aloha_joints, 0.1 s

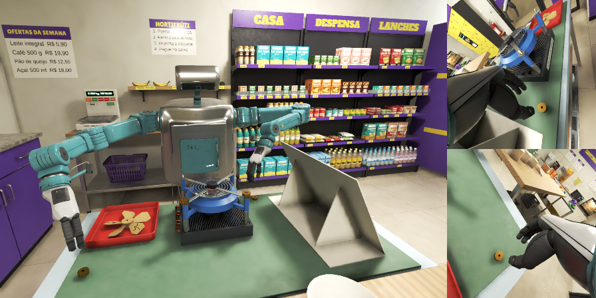R joints 94 44 -72 48 92 -61 -25, 699 -389 907, 0 0 -100, 91 41 0, 42, tips 15 18 124, 24 75 126, 7 75 125. L joints 125 74 -119 139 73 -46 25, 412 207 896, 0 0 -100, -70 72 0, 42, tips 15 -18 124, 24 -75 126, 6 -75 125. Torso joints 212. Base. Camera 1263 -116 1291, -94 20 -28, 21 98 -1
[2.174, 1.299, -2.074, 2.427, 1.280, -0.801, 0.429, 0.44, 0.015, -0.018, 0.124, 0.024, -0.075, 0.126, 0.006, -0.075, 0.125, 1.639, 0.771, -1.254, 0.845, 1.609, -1.063, -0.435, 0.44, 0.015, 0.018, 0.124, 0.024, 0.075, 0.126, 0.007, 0.075, 0.125, 0.212, 0.000, 0.000, 0.000]

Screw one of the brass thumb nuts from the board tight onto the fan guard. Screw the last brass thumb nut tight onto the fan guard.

[2.041, 1.277, -2.113, 2.423, 1.030, -0.744, 0.597, 0.44, 0.016, -0.018, 0.124, 0.024, -0.076, 0.126, 0.006, -0.075, 0.125, 1.546, 0.730, -1.220, 0.756, 1.650, -1.008, -0.581, 0.44, 0.015, 0.018, 0.124, 0.024, 0.075, 0.126, 0.007, 0.075, 0.125, 0.212, 0.000, 0.000, 0.000]
